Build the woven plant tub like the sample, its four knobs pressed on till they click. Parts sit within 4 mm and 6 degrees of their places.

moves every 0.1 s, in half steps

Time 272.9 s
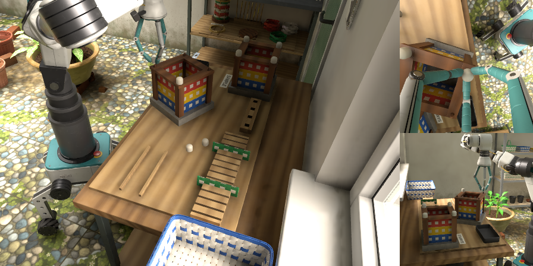C542 R468627480500600500450500586014t500488698i514508699m489507698e442559396

R501512503
R499514502
R499514502
R497514501t500519493i470483486m530487487
R496514502
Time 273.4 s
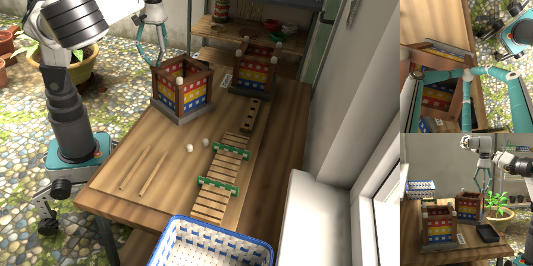C542 R469630480500600500450500587014t500488697i514508699m489507698e442560396

R496510502
hold
hold
R499498502
hold
hold
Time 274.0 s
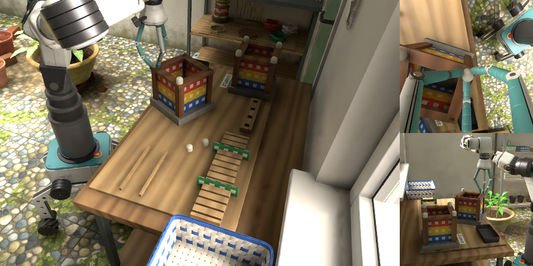C542 R469631480500600500450500587014t500488698i514508699m490507698e442560396

Rt501519493i469484485
hold
hold
Rt500511496i481490492m518492493
Rt500502499i497498499m503499499
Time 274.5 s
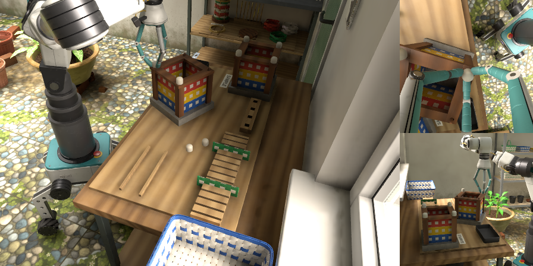C542 R469631480500600500450500587015t500488698i514508699m489507699e442560396

Rt500499500i501500500m499500500
Rt500499500i501500500m499501500
Rt500498500i501501500m499501500
Rt500498500i502501500m498501500
Rt500494501i504503500m494503500
Rt500494501m494503500
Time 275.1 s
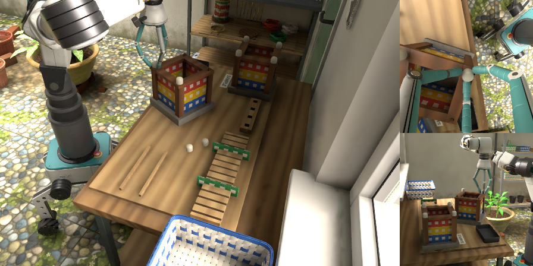C542 R469631480500600500450500587024t500483698i518510699m485509699e442560396

Rt500495501
Rt500497501
R497494501
R496484502
R496474502
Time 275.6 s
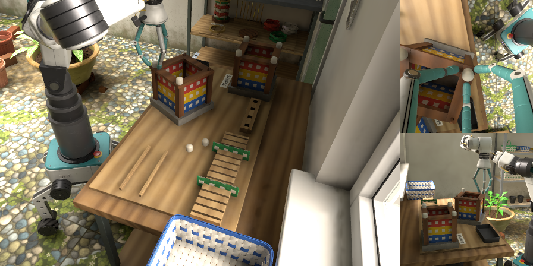C542 R469630480500600500450500587033t500477700i520512699m481511699e442560395

R496466502
R497466501
R499476502
hold
hold
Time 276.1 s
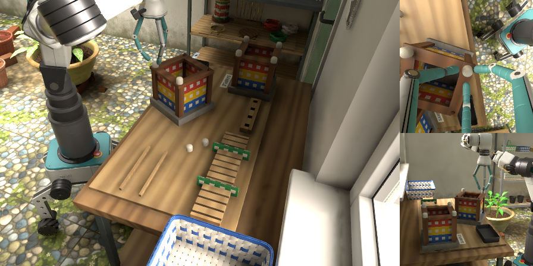C542 R469626480500600500450500587033t500477700i520512699m481511699e441558396

hold
Rt500502500i499499500
Rt500507500i495497500m505497500
Rt500512500i491494500m509494500
Rt500505500i490494500m509494500
Rt500505500i496498500m503498500
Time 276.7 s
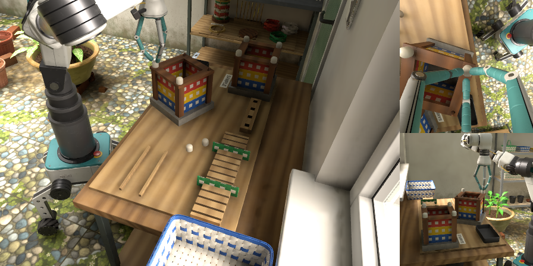C542 R469626480500600500450500587012t500487700i511506699m490506699e441558396

Ri499500500m501500500
Rt500511497i490494496m510494496
Rt500501500i499500500m501500500
Ri500500501m499500501
R496502502t500496501
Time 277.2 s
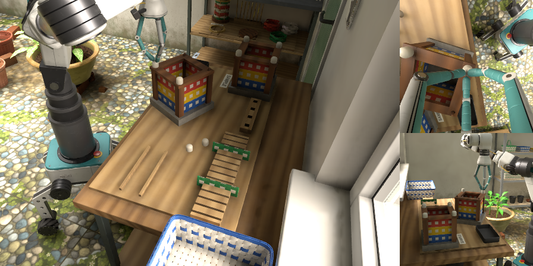C542 R469626480500600500450500587007t500490699i509505699m491505699e441558396

R493506503498502499500
R493510503
R493512503
R496514502
R497516501
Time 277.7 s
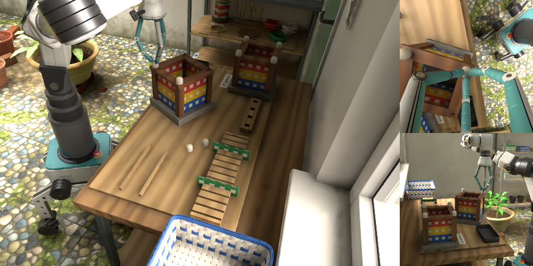C542 R468627480500600499451501587008t500489699i509505699m490504699e441558396

R499520502m500501501
R500524500t500501500i499500500m502500500
R500528500500500500500t500506498i492496498m508496498
R500498500
Ri491496498
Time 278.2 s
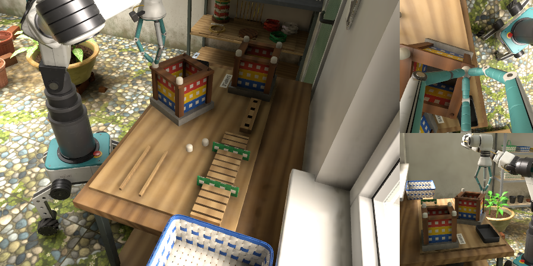C542 R468627480500600500451500587008t500490699i510505698m491504698e441558396

hold
hold
hold
hold
R497490501t500503499i493497498m506497498
R496480500t500497500i499500499m500501499
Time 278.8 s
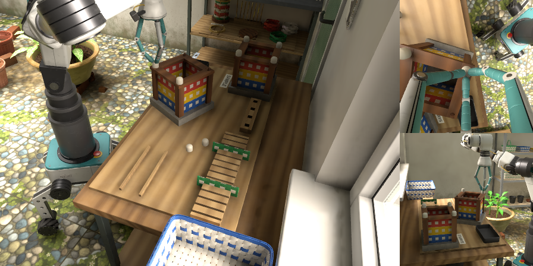C542 R468627480500600500451500587006t500491698i509505699m491504699e441558396

R501468491t500489501i508505500m492506500
R509464477t500484502i514508502m486509502
R525470450t500489501
R541480420e467554454
R558490388
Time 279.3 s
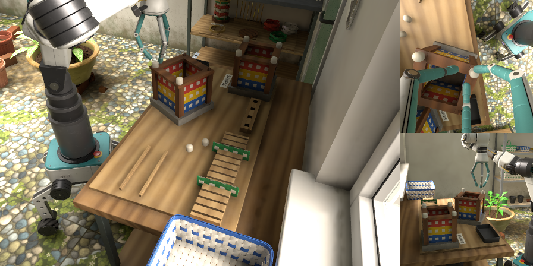C542 R472622474500600500451500587033t500477700i520511700m480512700e437560392

R567496365
R573502355
R572512357
R565542371
R556576387
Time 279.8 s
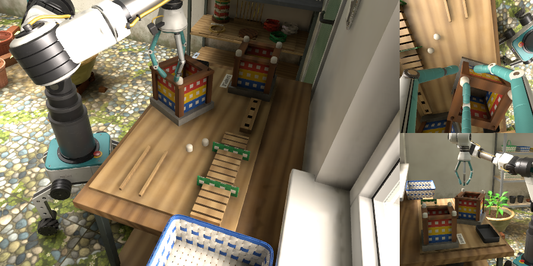C542 R486623447500600501451499587034t500476700i520511700m480512700e429574383

R550608401
R544626410
R541630415
R537626422
R533610433
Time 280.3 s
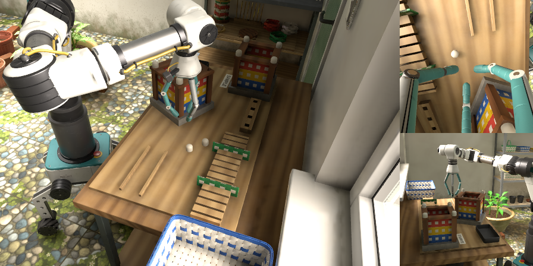C542 R496647428499600500451500587034t500476700i520511700m480512700e423586378

R526590445
R516564465
R507542481
R500522496
hold
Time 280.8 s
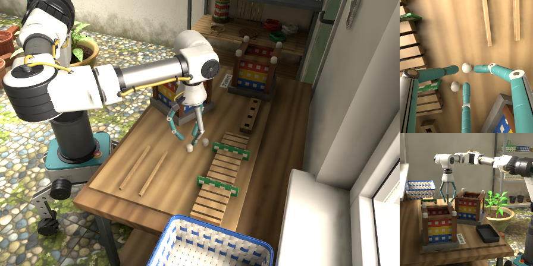C542 R499660421500600500451500587034t500476700i520511700m480512700e421590377

hold
R499498502
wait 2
R496512502500502500500
R496528502
R496540502
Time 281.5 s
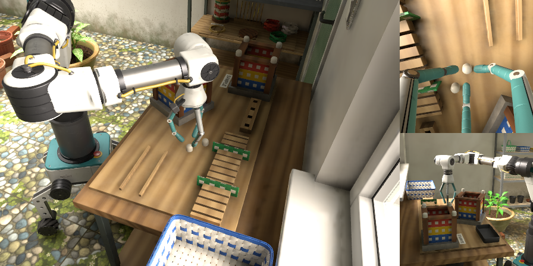C542 R499663421500600500451500587034t500476700i520511700m480512700e421591377

R496540502
R496536502
R496530502
R496520502
hold
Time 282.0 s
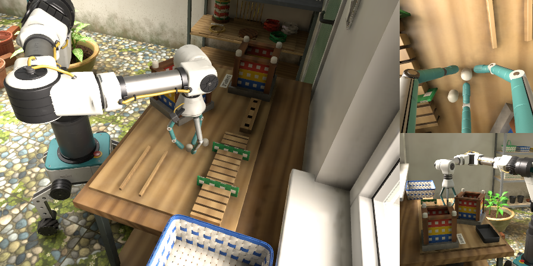C542 R499670421500600500451500587034t500476700i520511700m480512700e421592377

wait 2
R497498501
hold
Rt500505500i495497500m505497500
hold
Rt500505500i495497500m505497500
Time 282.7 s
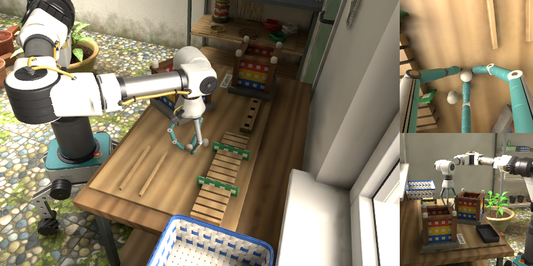C542 R499671421500600500451500587026t500480700i516509700m483510700e421592377

Rt500505500i496498500m505497500
Rt500503500i496498499m504498499
Rt500510497i487492495m513492495
Rt500518493i477487489m523486489
Rt500520492i474486488m526485488
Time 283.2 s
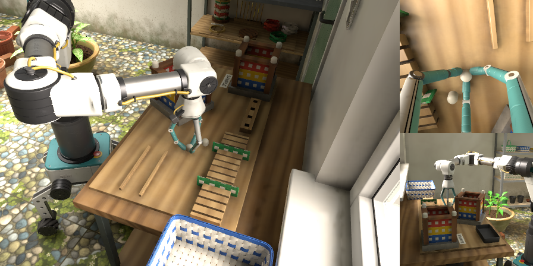C542 R499671421500600500451500587016t500486699i512506699m487507699e421592377

R499492502i475487489
R499482502t500520492i473486487m529483486
R500466507t500520492i471485487m530481485
R502448520i470485486e511488504
R507428539t500520492e525474508
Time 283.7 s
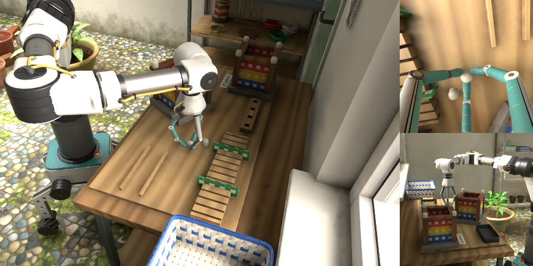C542 R500667422500600500452500587014t500487698i512506698m488508699e422591377

R512408561e541456517
R521388582e555434528
R523372598e565418539
R526366609e569408548
R527362611e570404558
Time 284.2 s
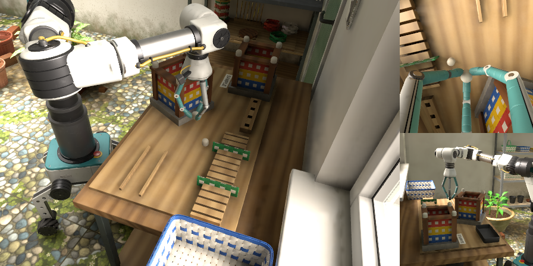C542 R503646437500600500452500587014t500487698i512506698m488508699e432578383

R529374622i470486486m531481484e574408567
R533396636
R534424646
R537446648m530481485
R532464633
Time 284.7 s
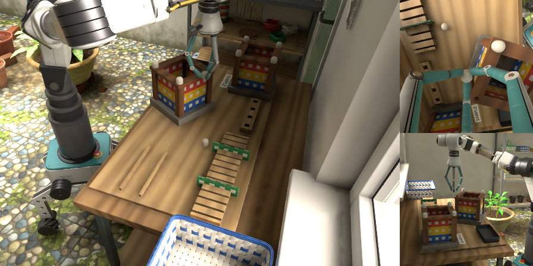C542 R510627463500600499452501587014t500487698i511506698m488508699e448559400

R524482608e557472569
R516498575503498499500e537490543
R509510540e523504521
R503510518i470487487e510508506
R497506505
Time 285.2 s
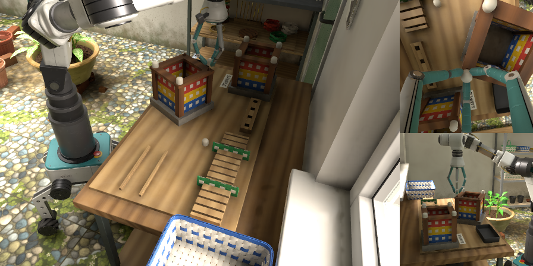C542 R514626477500600500451500587014t500487698i511507698m487508699e455555410

hold
R497500501
hold
hold
hold
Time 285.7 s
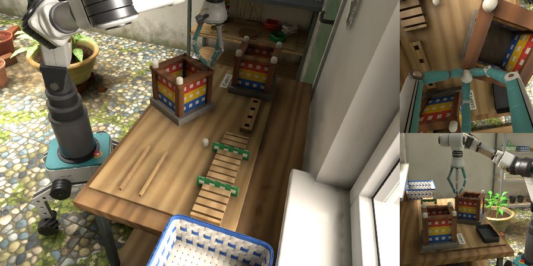C542 R514627478500600500451500587014t500487697i511507698m487507699e455556410

R496502502498502499500t500519493i471486486m532482484
R496506502
R496510502
R497512501
R497512501
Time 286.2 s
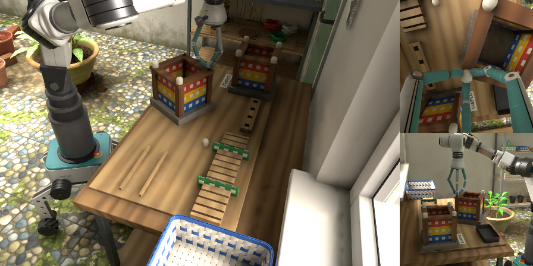C542 R514628478500600500452500587014t500487698i511507698m487507699e455556410

R497512501
R497512501
R499512502
R499508502m533483483
hold
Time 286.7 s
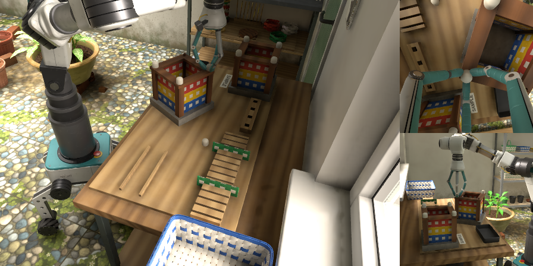C542 R514631477500600500452500588014t500487698i511507698m487508699e456556409

hold
hold
Rt500513496i479490492m523487490
Rt500504499i494497498m507496498
Rt500499500i500501500m499500500
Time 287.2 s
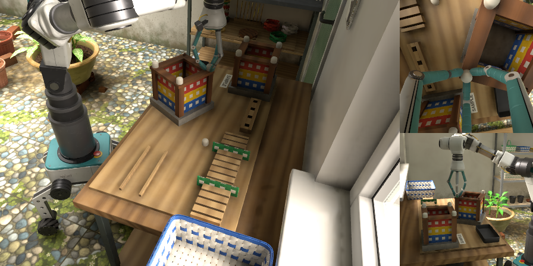C542 R514631477500600500452500588015t500487698i512507699m487508699e456557409

Rt500499500i501501500m499501500
Rt500499500i501501500m499501500
R496500502t500498500i501501500m498501500
Rt500494500i505503500m495502500
Rt500493501i507504501
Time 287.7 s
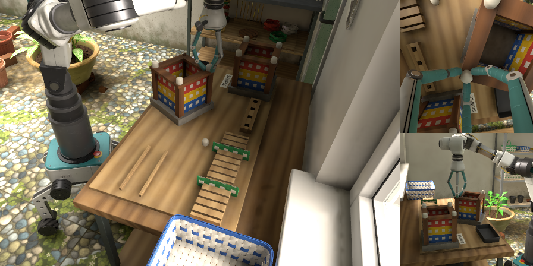C542 R514631477500600500452500588022t500483698i514509698m483510700e456557409

Ri508504501
Ri508503501
R497496501
R497486501i506502502
R497476501
